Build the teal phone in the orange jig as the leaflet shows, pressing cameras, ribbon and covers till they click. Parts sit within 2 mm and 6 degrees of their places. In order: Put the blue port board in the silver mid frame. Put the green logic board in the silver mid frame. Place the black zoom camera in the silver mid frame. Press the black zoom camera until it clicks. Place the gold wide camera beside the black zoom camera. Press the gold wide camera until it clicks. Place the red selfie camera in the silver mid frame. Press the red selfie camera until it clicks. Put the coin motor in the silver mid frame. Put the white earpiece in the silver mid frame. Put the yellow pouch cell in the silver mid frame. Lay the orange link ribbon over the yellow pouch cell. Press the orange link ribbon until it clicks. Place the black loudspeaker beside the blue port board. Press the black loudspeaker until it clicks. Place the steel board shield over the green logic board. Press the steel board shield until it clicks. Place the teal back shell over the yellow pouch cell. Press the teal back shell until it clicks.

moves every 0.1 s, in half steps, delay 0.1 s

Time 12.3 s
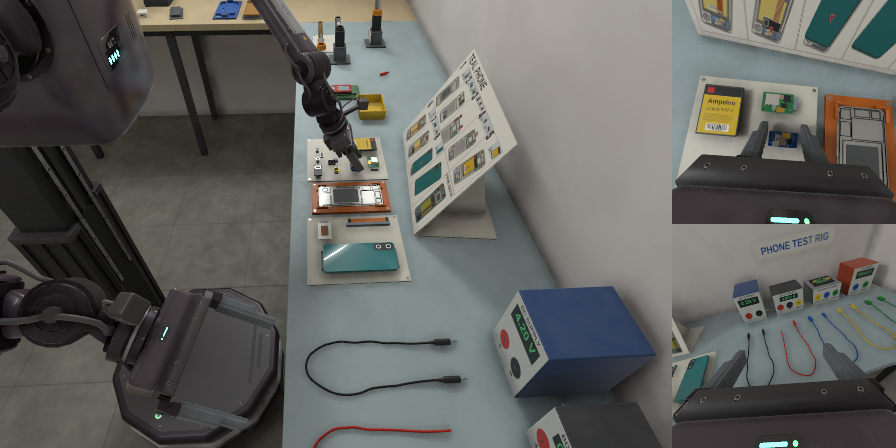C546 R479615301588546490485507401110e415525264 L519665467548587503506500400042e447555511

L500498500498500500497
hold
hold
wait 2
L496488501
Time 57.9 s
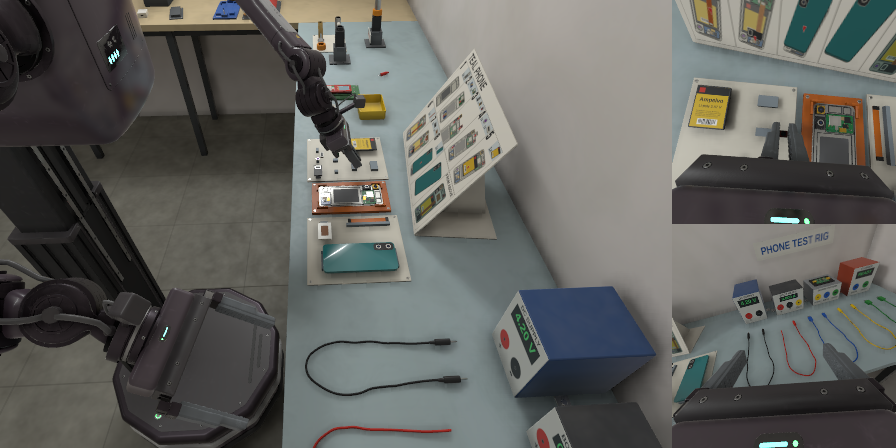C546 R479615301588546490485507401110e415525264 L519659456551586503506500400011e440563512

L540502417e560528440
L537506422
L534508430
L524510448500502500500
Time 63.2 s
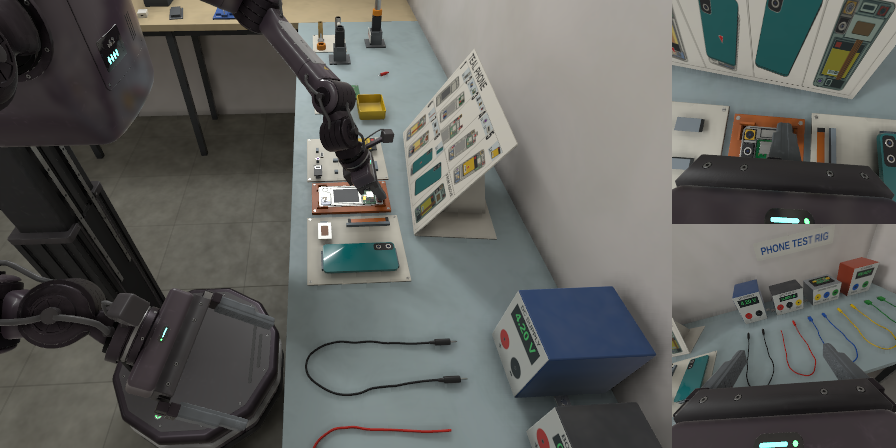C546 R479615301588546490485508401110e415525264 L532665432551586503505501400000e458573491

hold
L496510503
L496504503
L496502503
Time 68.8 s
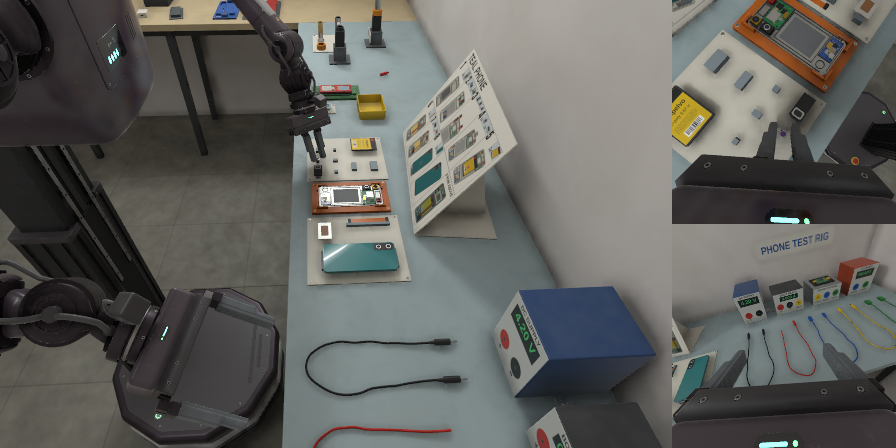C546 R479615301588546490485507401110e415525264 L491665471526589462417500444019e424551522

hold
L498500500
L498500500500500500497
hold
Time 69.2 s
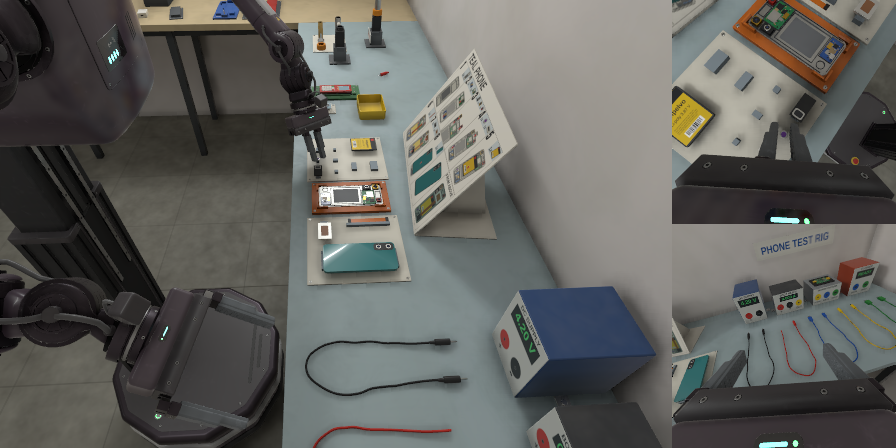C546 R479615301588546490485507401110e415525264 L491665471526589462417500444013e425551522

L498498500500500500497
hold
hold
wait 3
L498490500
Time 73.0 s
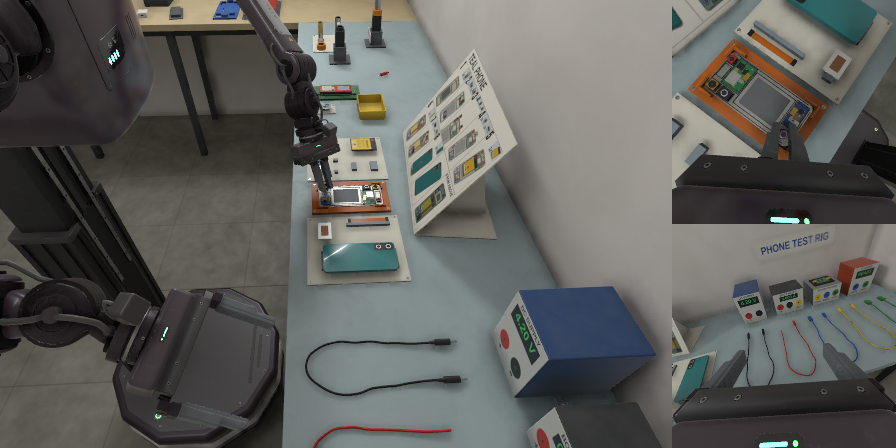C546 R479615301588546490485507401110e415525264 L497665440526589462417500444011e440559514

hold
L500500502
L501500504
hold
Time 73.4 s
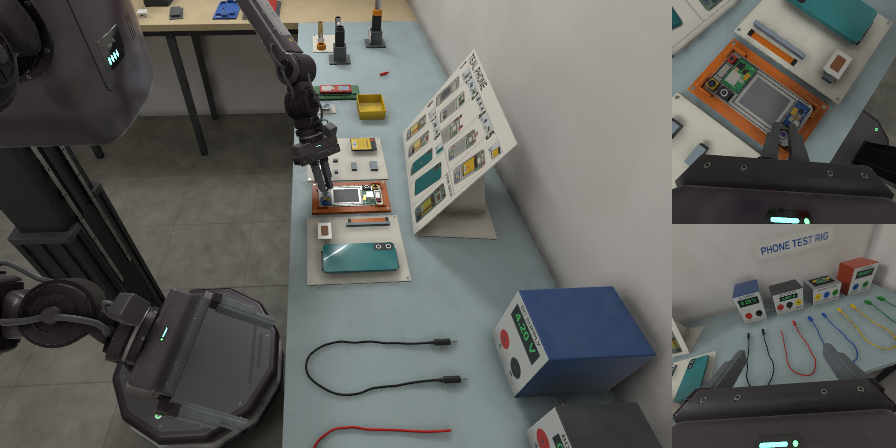C546 R479615301588546490485507401110e415525264 L497665440526589462417500444011e440559514

hold
hold
L498500498
hold
L498500498
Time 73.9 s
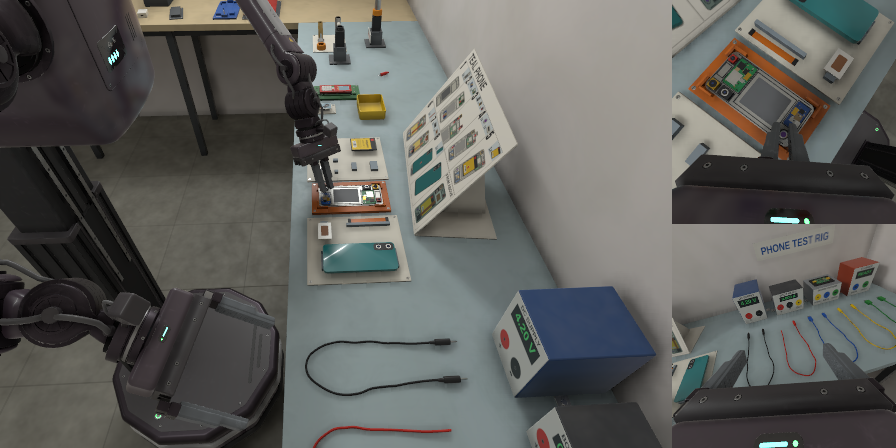C546 R479615301588546490485507401110e415525264 L497666440526589462418500443011e440559514

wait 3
L498500498498500500504
hold
hold
L498500500
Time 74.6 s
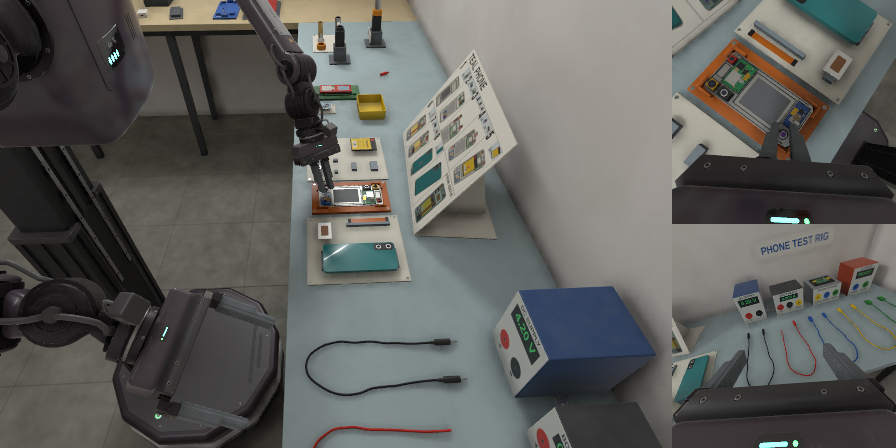C546 R479615301588546490485507401110e415525264 L497665440526589461418499443015e440559514

L498498500
L498494500
L500490502
L500490502
L498494500
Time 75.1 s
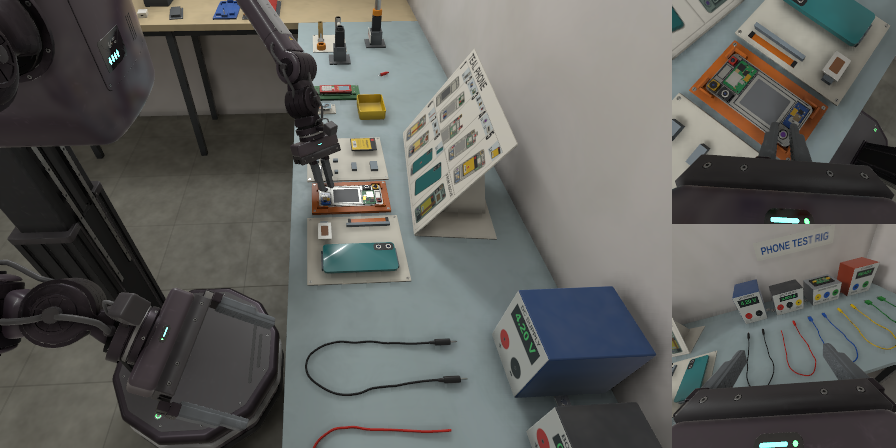C546 R479615301588546490485507401110e415525264 L497664440526589461418499443015e440559514

hold
L498498500
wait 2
L498492500
L497486505
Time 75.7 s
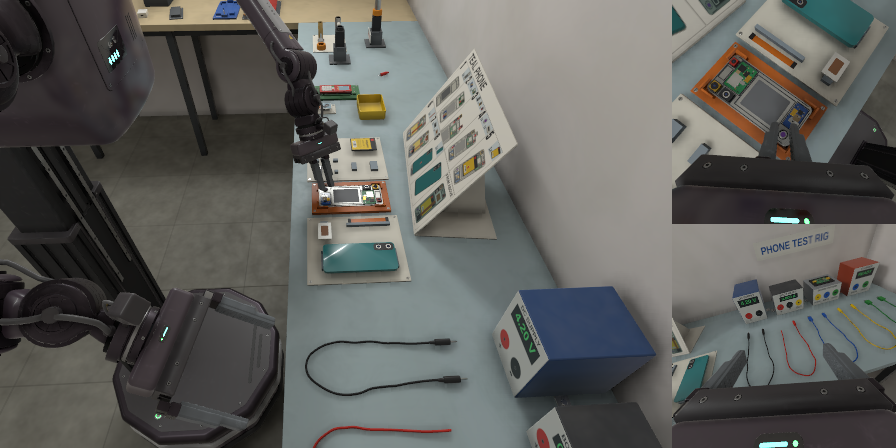C546 R479615301588546490485507401110e415525264 L497664440525589461417499444015e440558514

L495480521500508498500
L494480541500516498500
L492484566498526498500
L490490582498534498500
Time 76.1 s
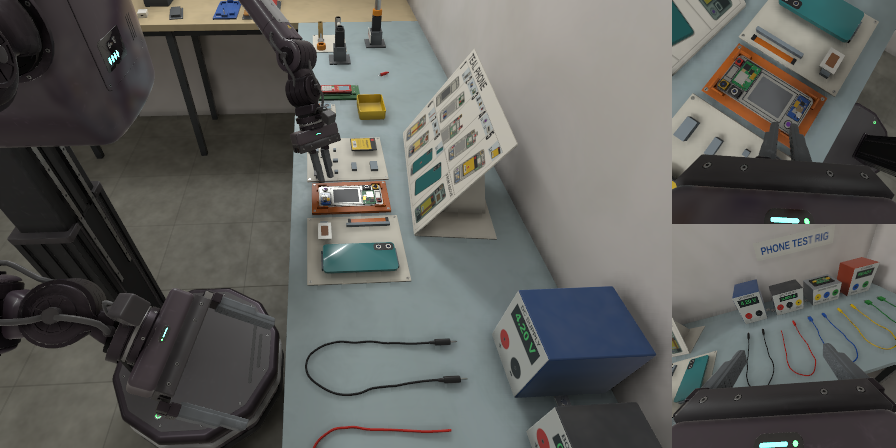C546 R479615301588546490485507401110e415525264 L496660446523588459413500451015e437555517

L490494591498536498500
L489500589498536500500
L489504585498534500500
L489508574498530500500
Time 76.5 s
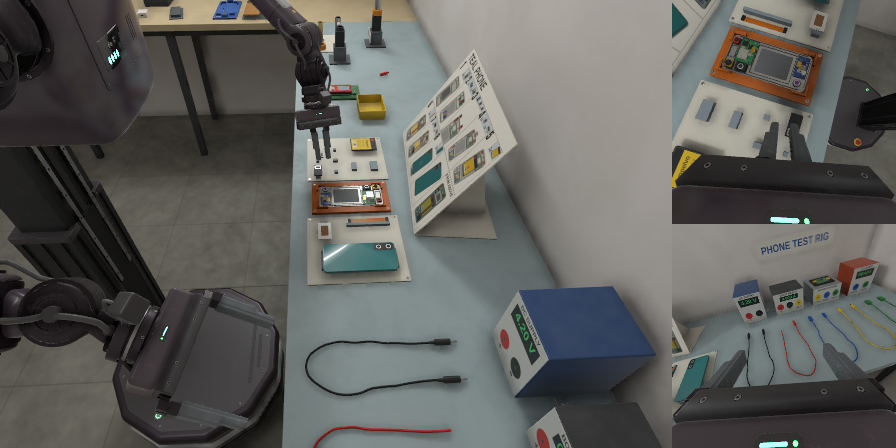C546 R479615301588546490485507401110e415525264 L494659466511587453403500476015e432550520

L493514558498524500500
L496516539498516498500
L495514521500508500500
L495508507500504500500
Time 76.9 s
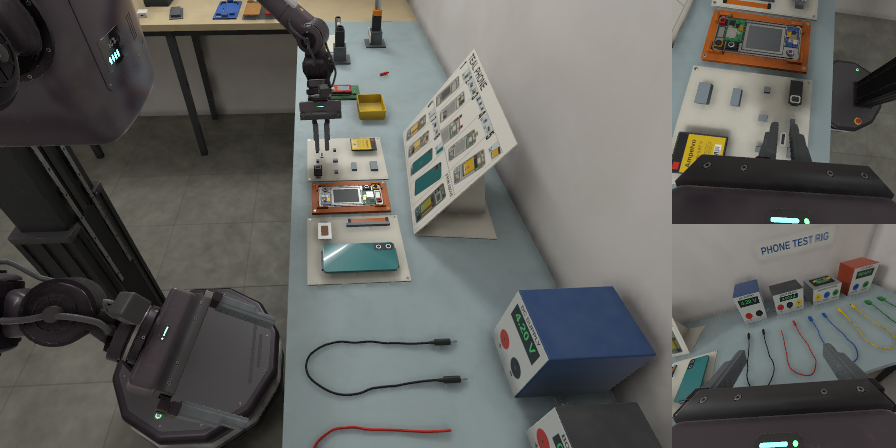C546 R479615301588546490485507401110e415525264 L493662477504586450400500492015e433550519

L498504498
hold
hold
hold
L498508500502502500500
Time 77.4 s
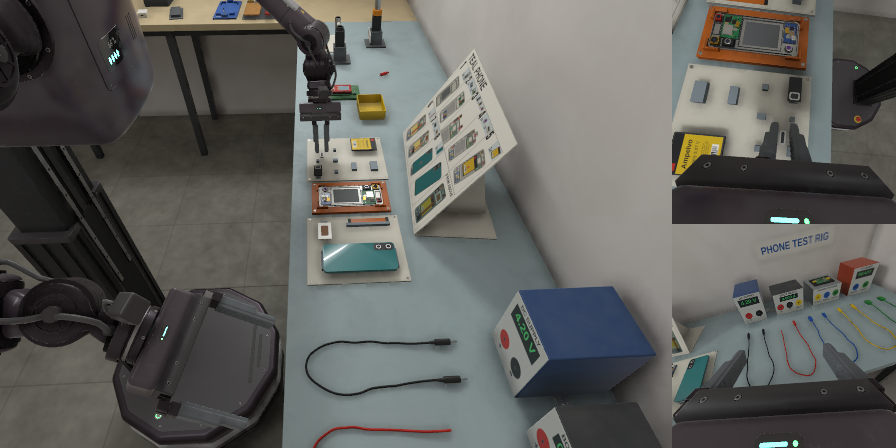C546 R479615301588546490485507401110e415525264 L493663477503586450400500493015e434551519

L498518500502506500500e519506491
L498518500e521506491
L498510500
hold
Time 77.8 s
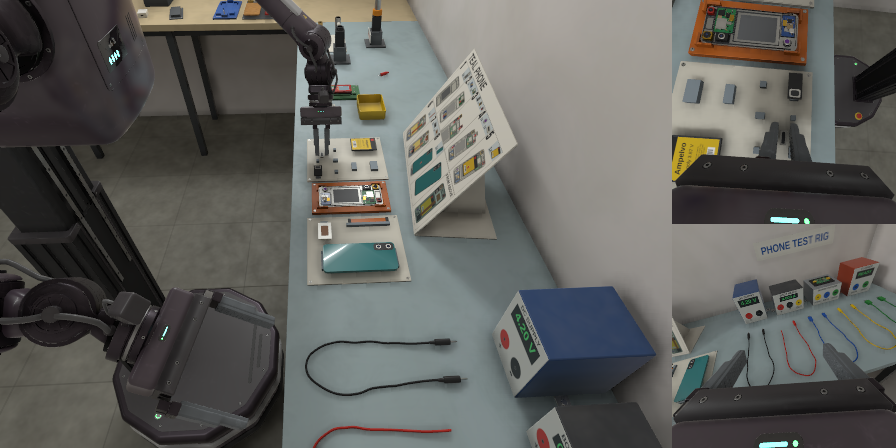C546 R479615301588546490485507401110e415525264 L493667477502587450400500496015e437552517

hold
hold
hold
L500500500
hold
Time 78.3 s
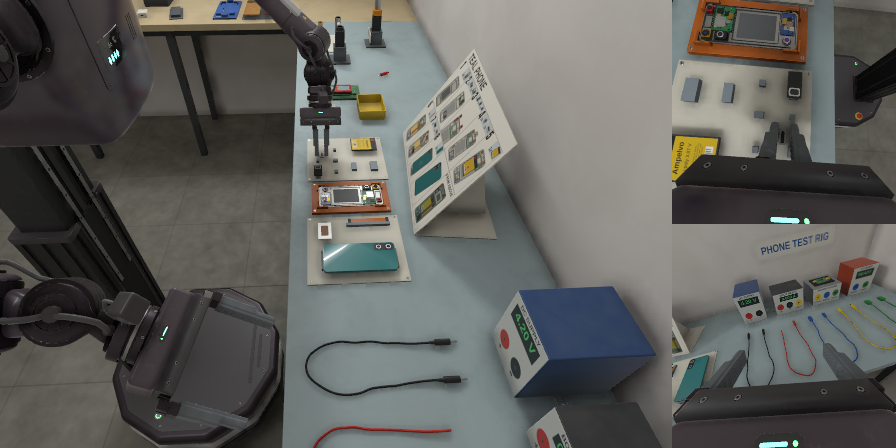C546 R479615301588546490485507401110e415525264 L493667478502587450400500496015e437552517

L498500498
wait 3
L498498500500500500497
L498498500500500500496
hold
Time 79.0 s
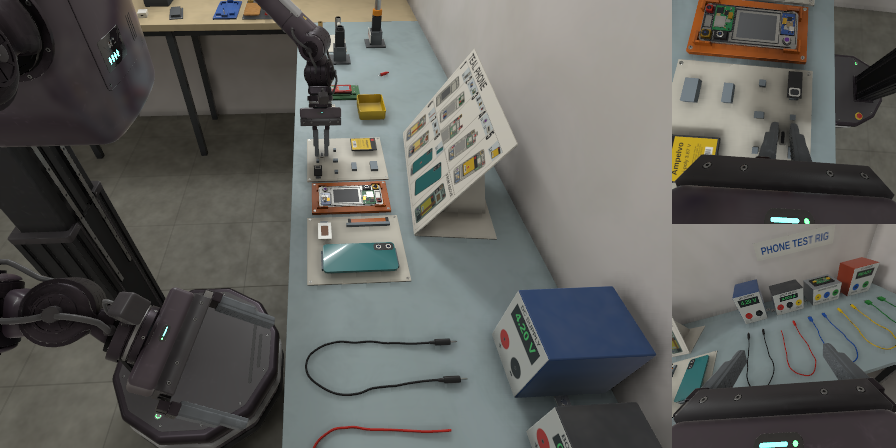C546 R479615301588546490485507401110e415525264 L493667477502587450400500496015e437552517

hold
L500498500500500500497
hold
hold
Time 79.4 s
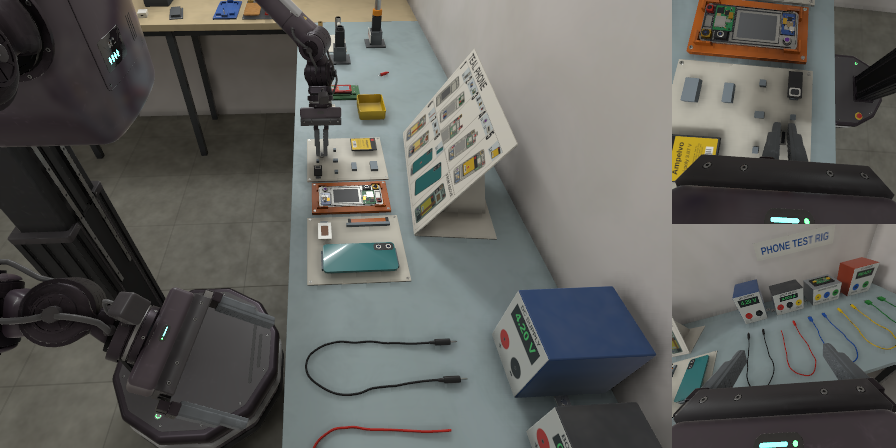C546 R479615301588546490485507401110e415525264 L493667478502587450400500496009e437552517

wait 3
L498482498
L499466496
L510468486
L524478470
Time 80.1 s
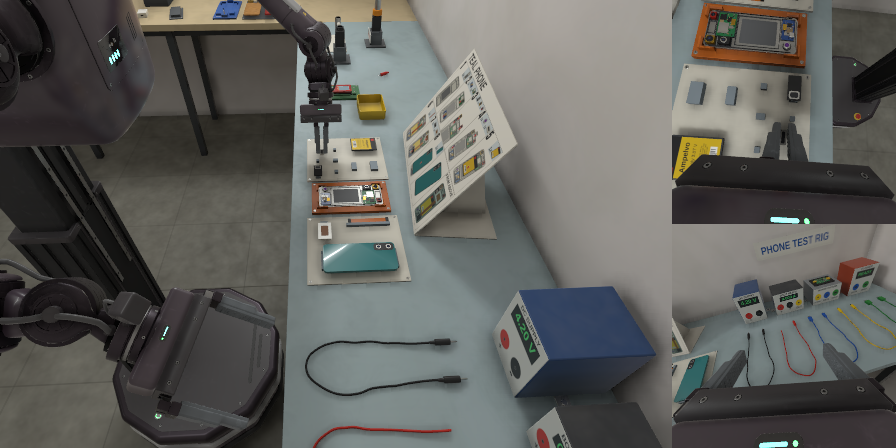C546 R479615301588546490485507401110e415525264 L493663477502587450400500496009e436550518

L541486451
L553488437
L557490433
L555494433
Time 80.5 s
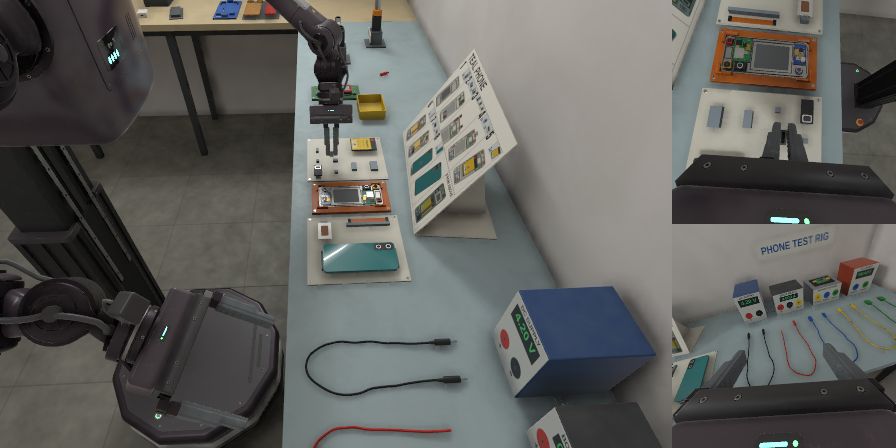C546 R479615301588546490485507401110e415525264 L502660467502587450400500496009e442551515

L554496431
L554498431
L555500433
L555502433
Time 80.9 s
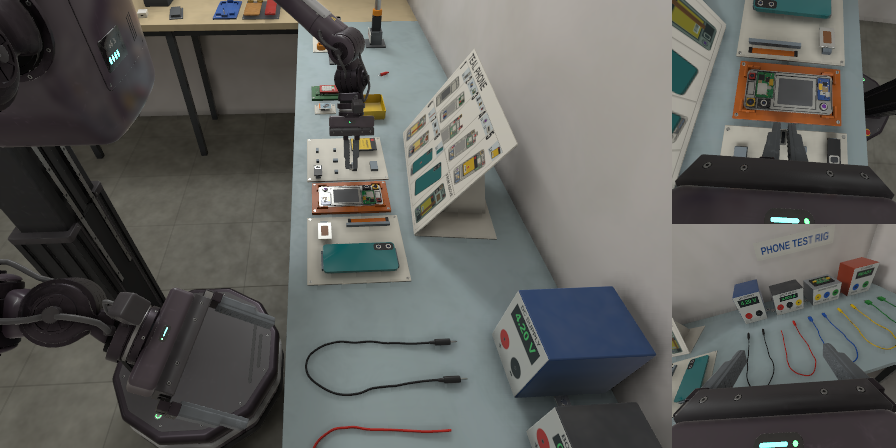C546 R479615301588546490485507401110e415525264 L514659452502587450400500496009e454555506

L553506437
L546510444
L532512459
L520512473
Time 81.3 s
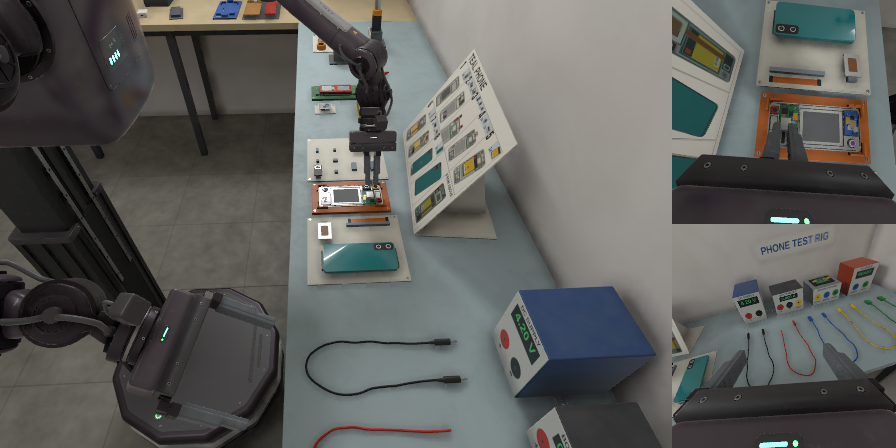C546 R479615301588546490485507401110e415525264 L526661438501587450400499496009e464558493

L510510488
L502506498
L498502502
hold
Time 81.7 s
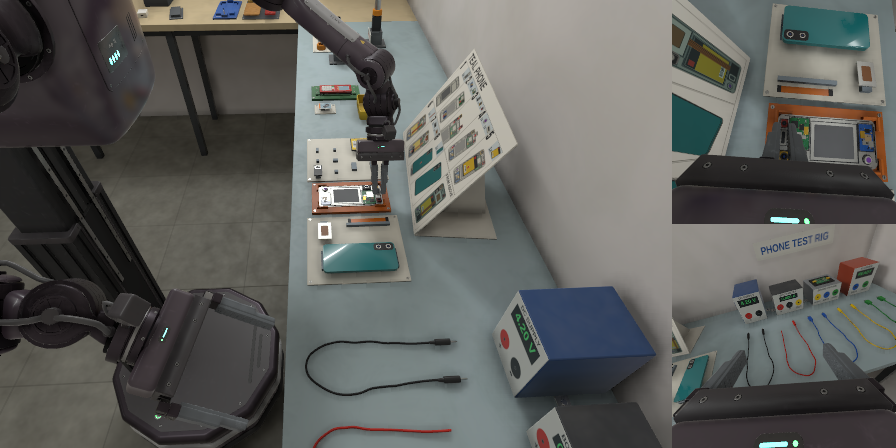C546 R479615301588546490485508401110e415525264 L530663434502587450400500496009e467560487

hold
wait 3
L498500500498498500500
L500502500498496500500
L498506502
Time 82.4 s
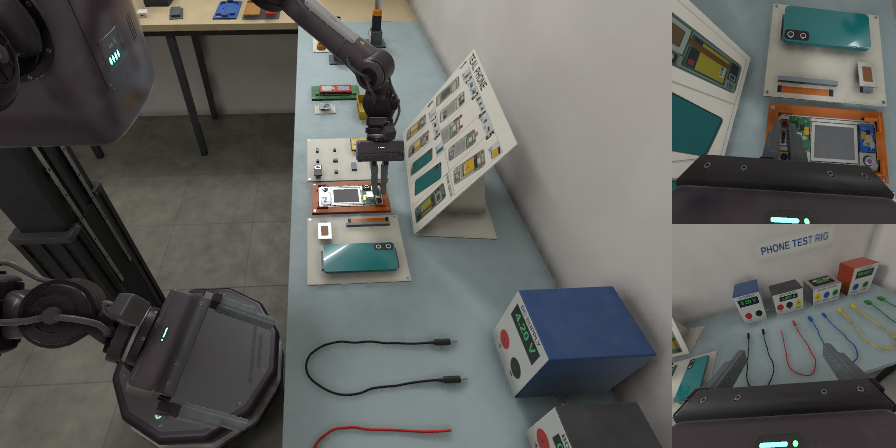C546 R479615301588546490485507401110e415525264 L530664434502587450400499495009e467561487

L498506502
L498506502
L498504500
L496502501
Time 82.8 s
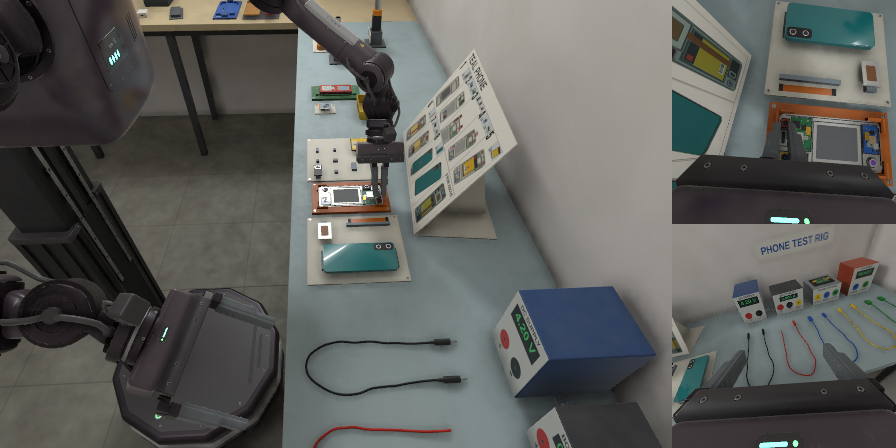C546 R479615301588546490485508401110e415525264 L530665434503586450400500494009e467561487

hold
hold
L494502503
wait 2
L494502503
hold
L494502503
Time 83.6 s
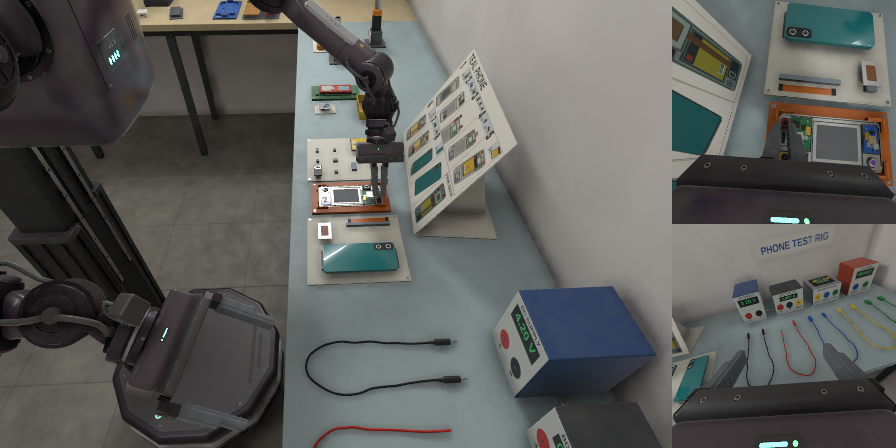C546 R479615301588546490485508401110e415525264 L530665434503586450400500494009e467562487

hold
hold
L498500500
L500500498
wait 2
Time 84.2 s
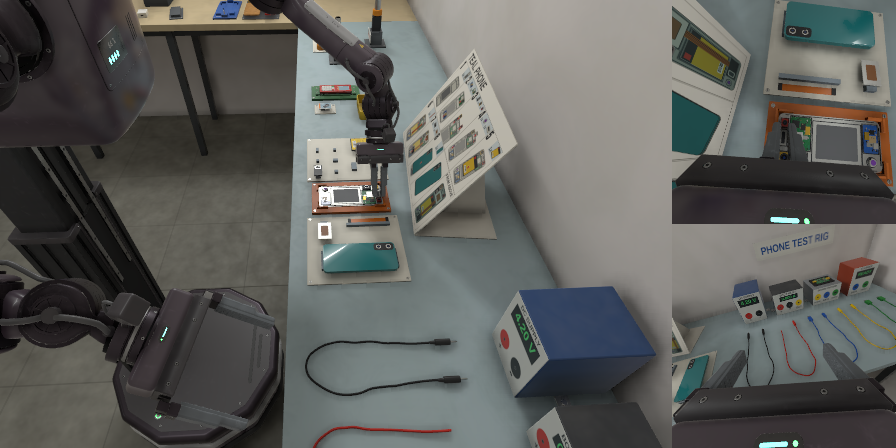C546 R479615301588546490485507401110e415525264 L530665434503587450400500494009e467562487

hold
L498500500500500498505
hold
L498500500500500500500
hold
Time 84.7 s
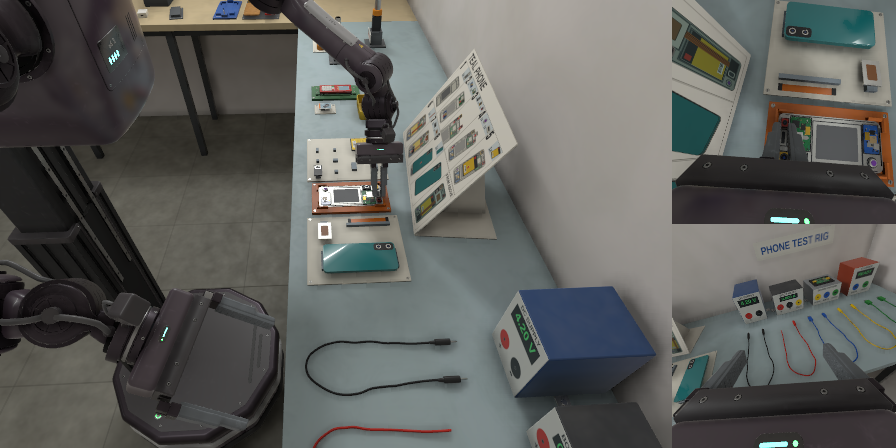C546 R479615301588546490485507401110e415525264 L530665434503586450400500494009e467562487

hold
hold
L498496500
L498490500
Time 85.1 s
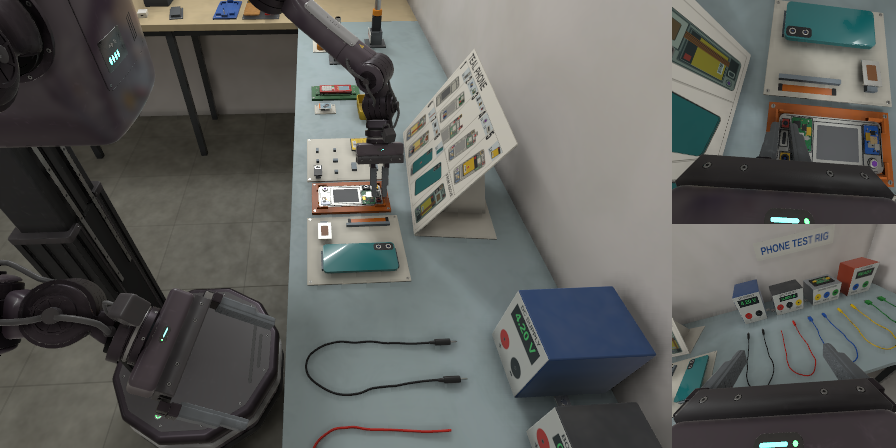C546 R479615301588546490485508401110e415525264 L530665434503587450400500494014e467562487

L498490502
L498492502
hold
hold
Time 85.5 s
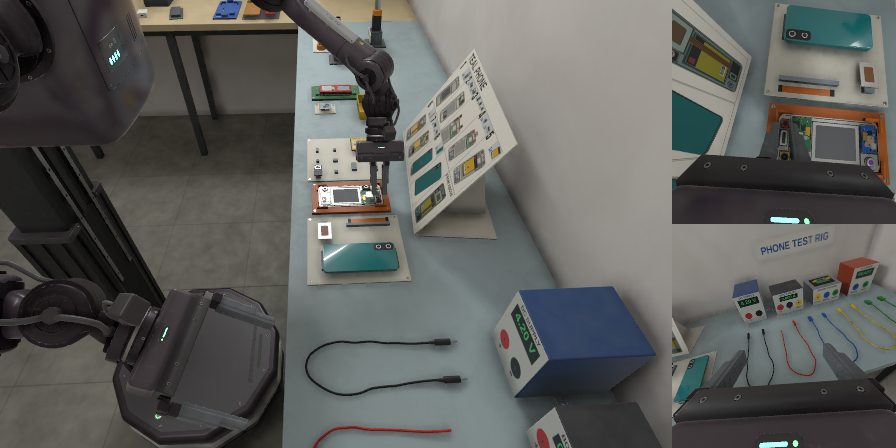C546 R479615301588546490485508401110e415525264 L530664434503587450400500494014e467561488

hold
L498490500500500500540
L498484502500498500540
L498484512500492500540
L495486523500482500540
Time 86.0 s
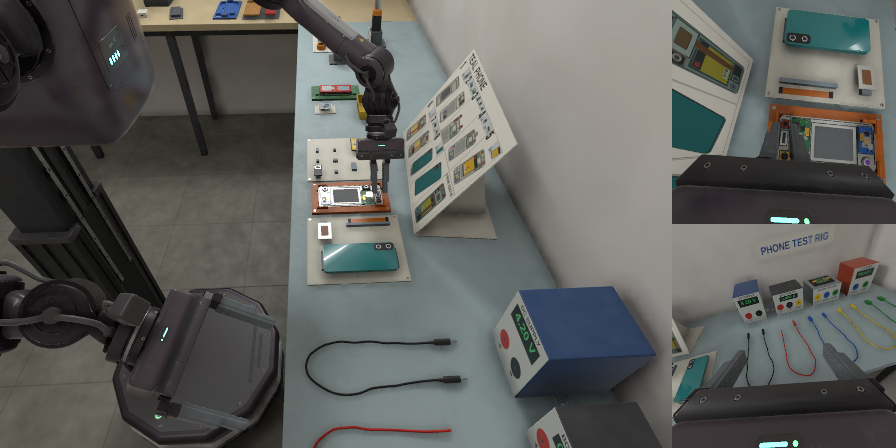C546 R479615301588546490485508401110e415525264 L530662434503587450400500493014e466560489

L495488535500472500540
L494490543498466498539
L495492545498464498500
L495494547500464500500
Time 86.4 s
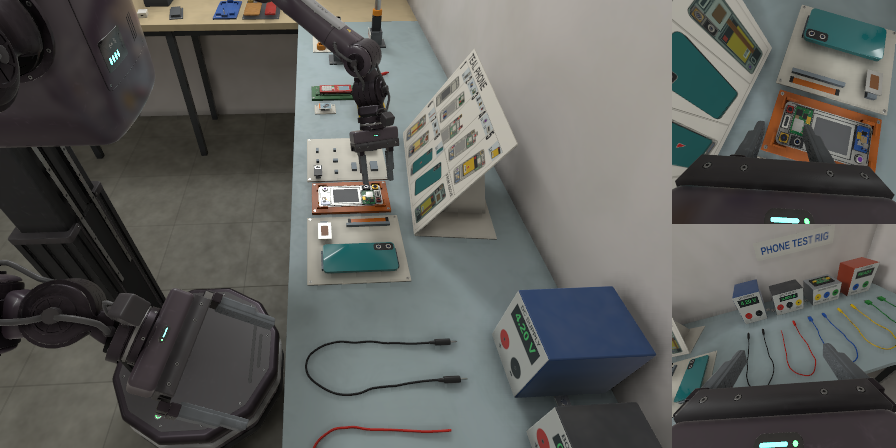C546 R479615301588546490485508401110e415525264 L529660442515586452404500471061e460559498

L495496547500464500500
L497496545500462500500
L495496545500462500500
L495496547500464498500
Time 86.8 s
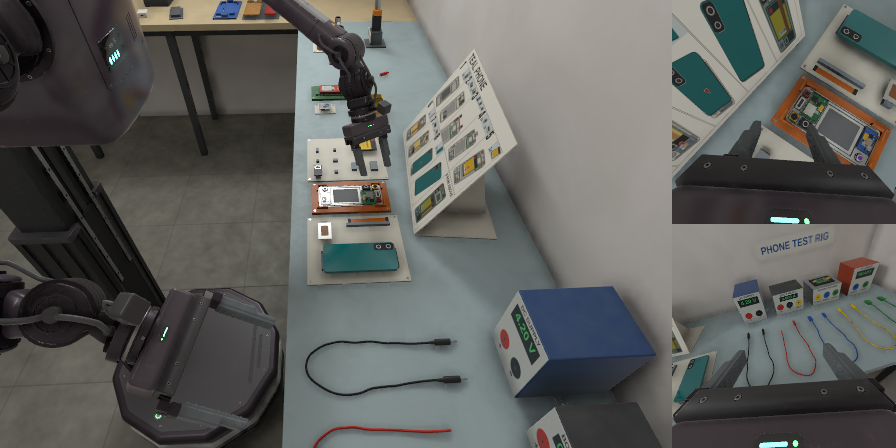C546 R479615301588546490485507401110e415525264 L529659452528586458417500445064e451560506

L493498548500464498500
L493498548500464500500
L495498547500464500500
L495500547500464500500
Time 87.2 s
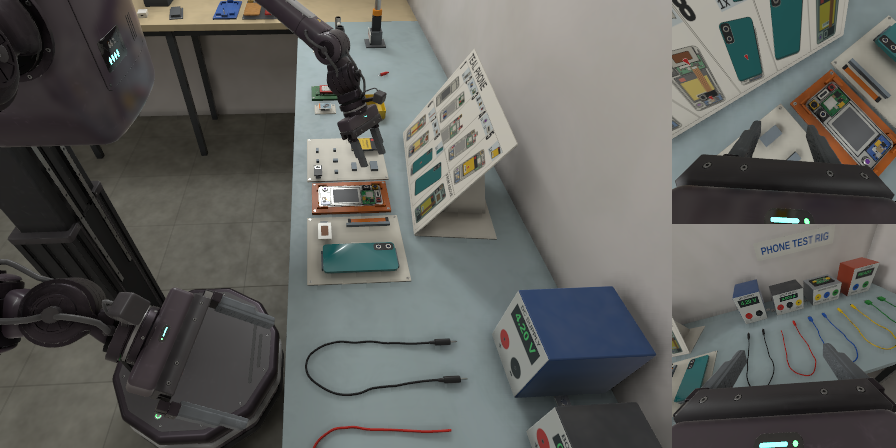C546 R479615301588546490485507401110e415525264 L528658463539586468436500424064e443559512

L493500548500462498500
L493500548500462498500
L493502550500464500500
L493502548500464500500
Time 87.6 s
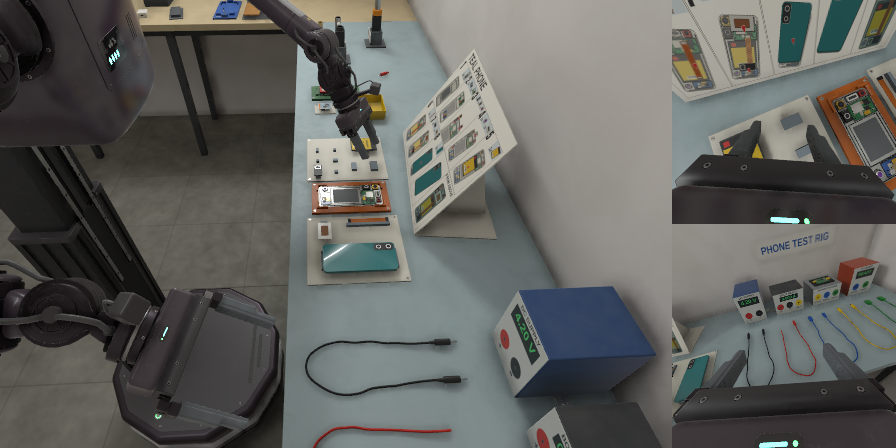C546 R479615301588546490485507401110e415525264 L527659473547586480460500408064e437559515

L493502548500464498500
L491504548500464498500
L493506546500466500500
L492508542500468500500
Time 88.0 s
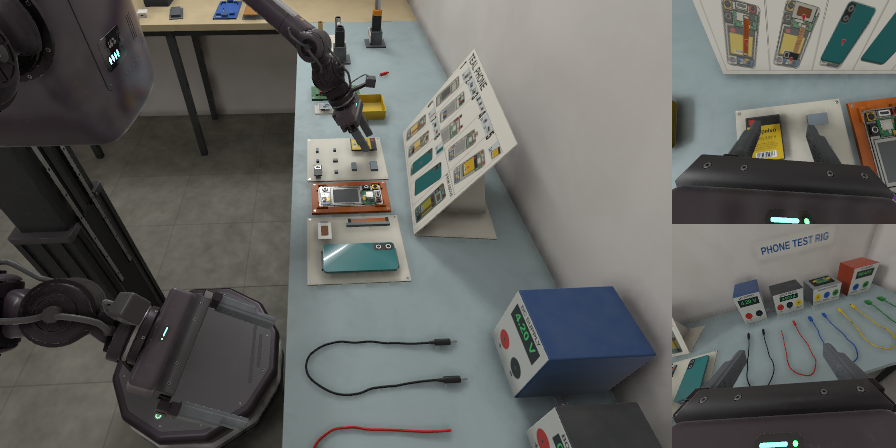C546 R479615301588546490485507401110e415525264 L526660484551586493487500401064e433558517

L495510531500476500500
L495510521500484500500
L496508513500490500500
L497506507
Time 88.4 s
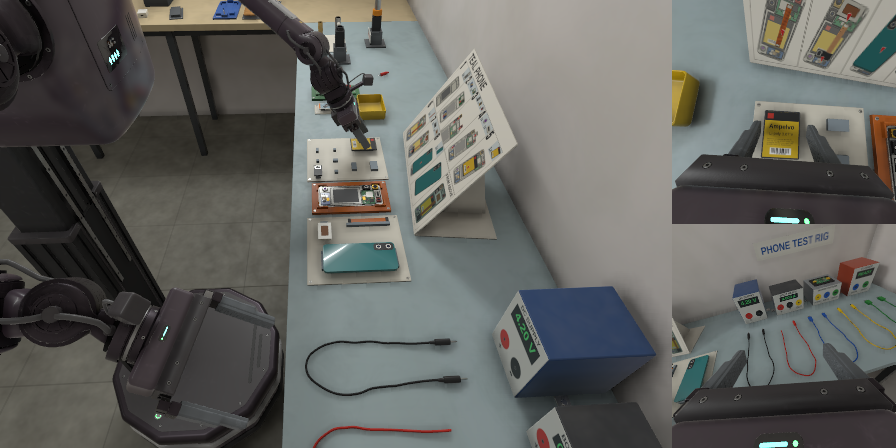C546 R479615301588546490485507401110e415525264 L525662490551586502504500400064e432559517

hold
hold
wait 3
L498498498
hold
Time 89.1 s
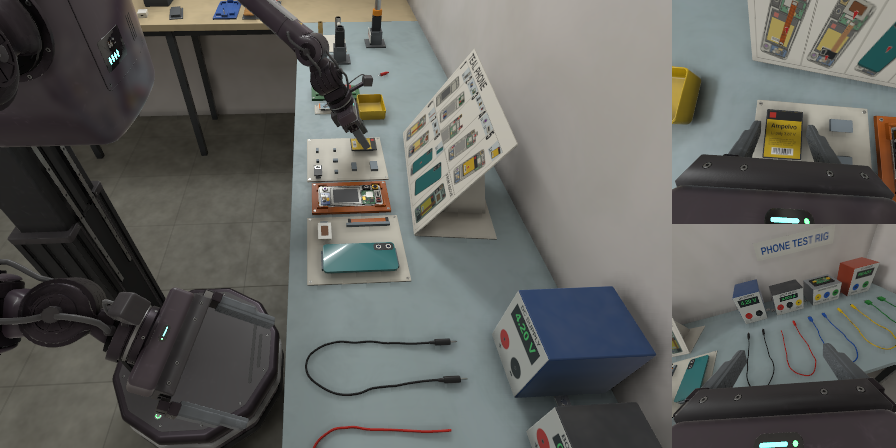C546 R479615301588546490485507401110e415525264 L525663491551586502505500400064e432560517

hold
hold
L500506500
L500510500
L498510498
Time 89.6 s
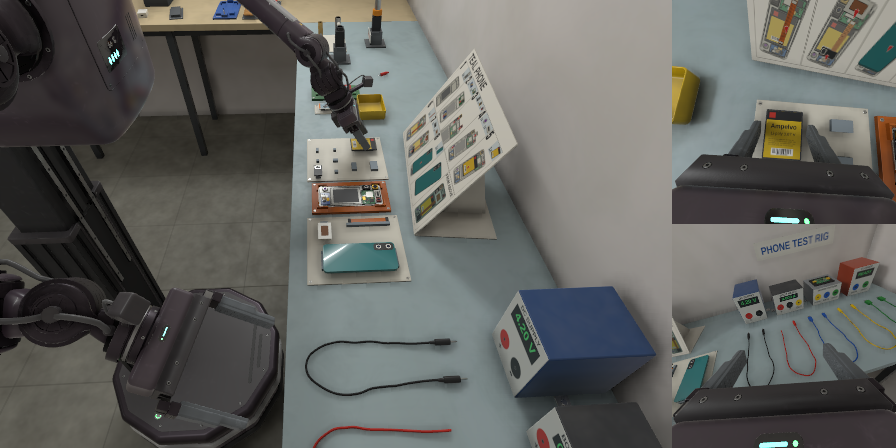C546 R479615301588546490485507401110e415525264 L525664491551586502505500400064e432560517

L498506500
hold
L498500500
hold
hold
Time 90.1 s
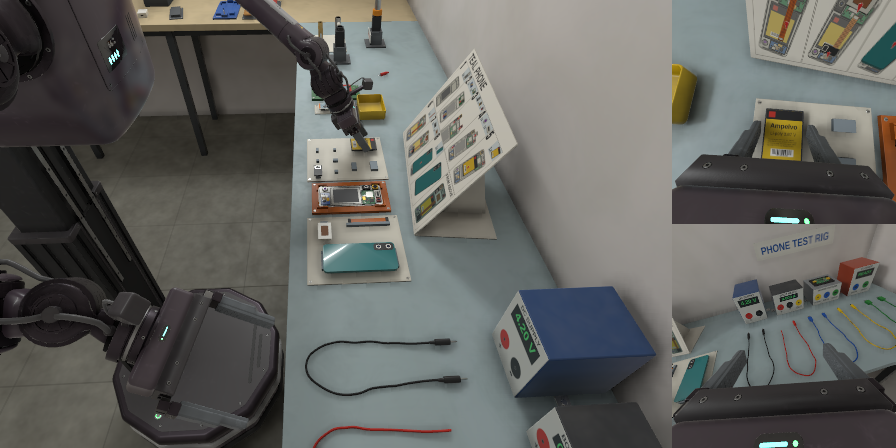C546 R479615301588546490485507401110e415525264 L525665491551586502505500400064e433561516

L498498500500500500497
hold
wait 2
L498498500500500500497
hold
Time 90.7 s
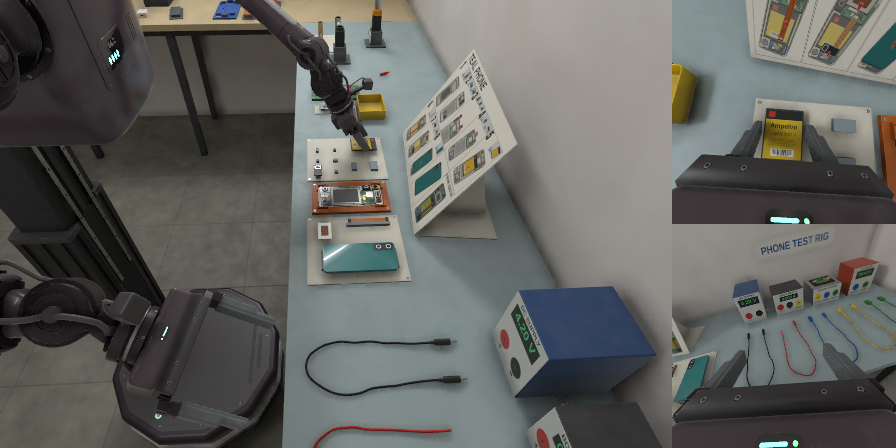C546 R479615301588546490485507401110e415525264 L525665491551586502505500400061e433561516

L498498498500500500497
hold
hold
hold
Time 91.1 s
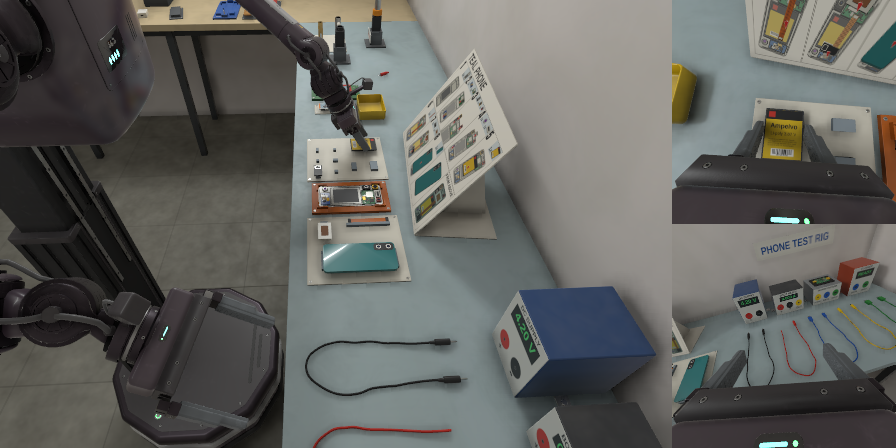C546 R479615301588546490485507401110e415525264 L525665491551586502505500400057e433561516

L500490500
L497480496
L493476479e503488504
L487480455
L481484428
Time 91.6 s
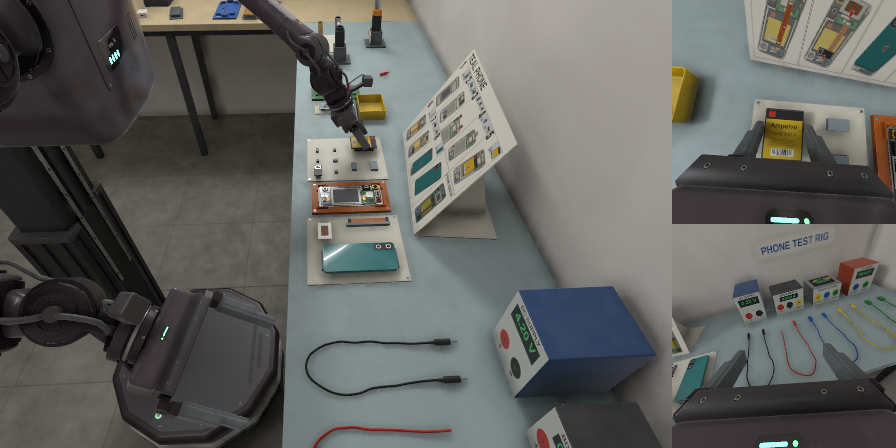C546 R479615301588546490485507401110e415525264 L524662488551586502504500400057e432559517

L475488405
L472492397
L472494397
L472498397
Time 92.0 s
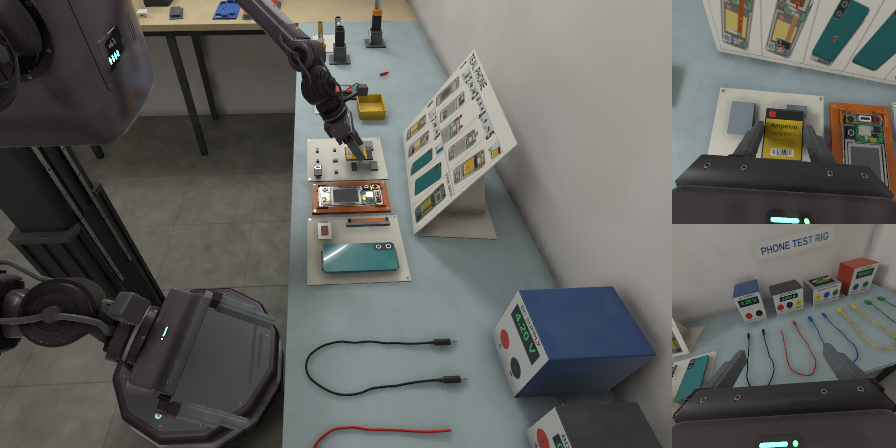C546 R479615301588546490485507401110e415525264 L519659469551586502505500400057e435562515

L474502399
L475506405
L477510415
L480512436
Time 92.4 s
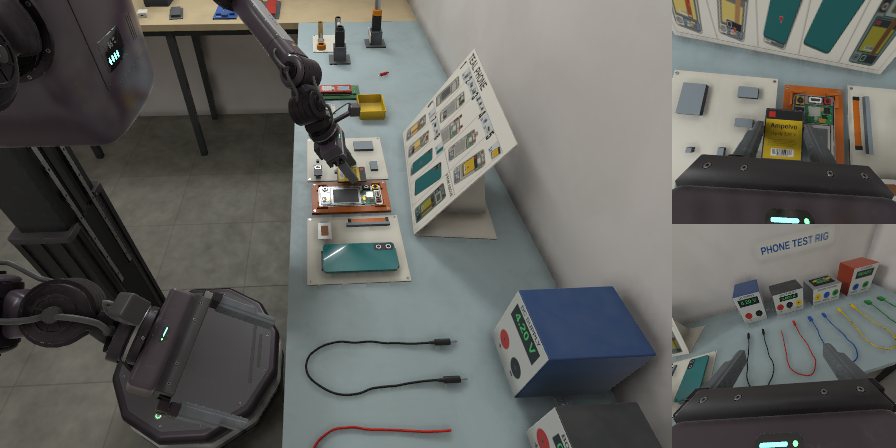C546 R479615301588546490485507401110e415525264 L514660447551586502505500400057e441569509

L487514457e520516475
L493512479
L497508494
hold
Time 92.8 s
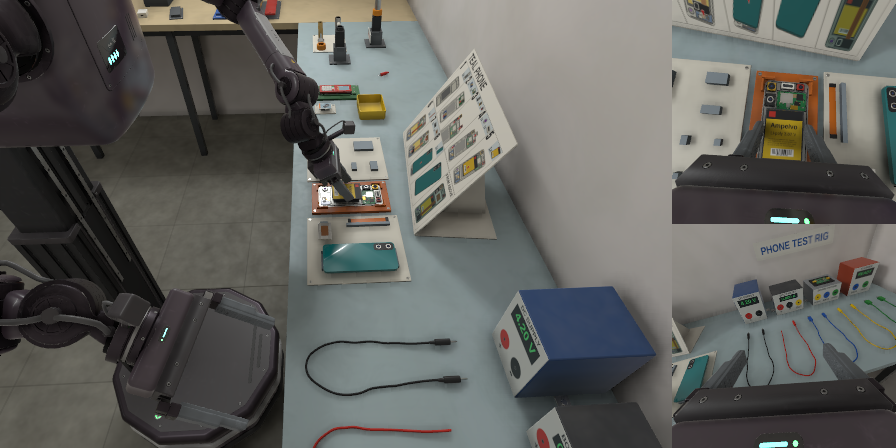C546 R479615301588546490485508401110e415525264 L511663436551586502505500400057e445573503

L496500501
hold
hold
hold
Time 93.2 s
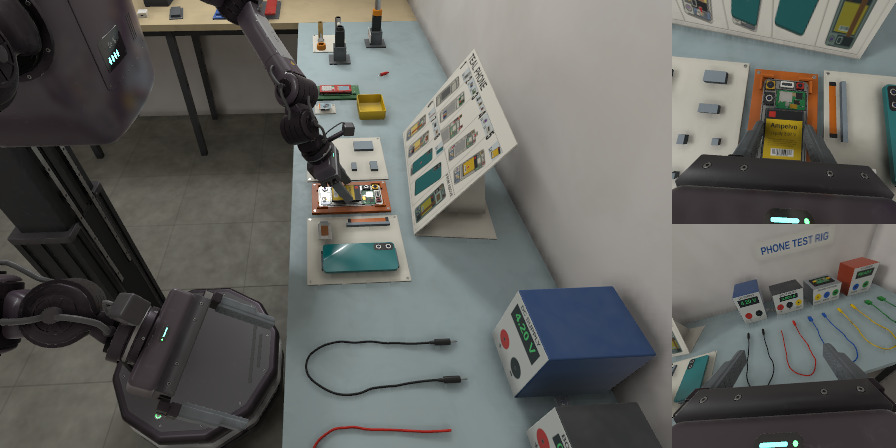C546 R479615301588546490485508401110e415525264 L511663436551586502505500400057e445573503

hold
L499498504
hold
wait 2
L498502500
